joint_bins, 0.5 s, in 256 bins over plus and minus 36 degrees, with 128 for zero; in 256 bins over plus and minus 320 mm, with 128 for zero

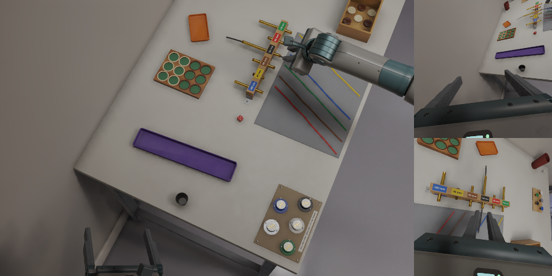R joints 43 43 -44 65 -143 58 -2, 774 -539 97, 49 -21 -85, 22 -91 35, 23. L joints 27 -5 18 111 26 -92 115, 726 220 296, 74 -39 -55, -65 -64 -41, 128. Torso joints 879. Base. Camera 407 215 1406, 27 -26 -93, -75 -66 -3

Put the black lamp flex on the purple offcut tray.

129 114 126 85 131 100 112 38 128 128 128 128 128 128 128 255 128 128 128 128
